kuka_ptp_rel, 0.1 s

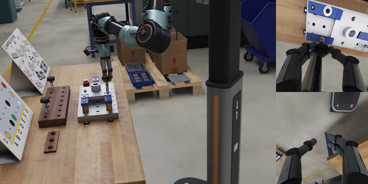R joints -8 40 116 40 -102 -78, 371 -370 163, 0 0 -100, -8 100 0, 28, tips 0 -23 145, 12 22 146, -12 22 146. L joints -23 35 127 32 -99 158, 293 327 136, -1 1 -100, 73 -68 -2, 29, tips 0 25 145, 12 -22 146, -12 -22 146. Torso joints 943. Base. Camera -706 1591 692, 51 -77 -37, -84 -53 -6

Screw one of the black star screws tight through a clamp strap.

L: PTP_REL {A1 -0.02, A2 -0.16, A3 -0.15, A4 -0.17, A5 0.10, A6 -0.17}
L: GRIP(14.7)
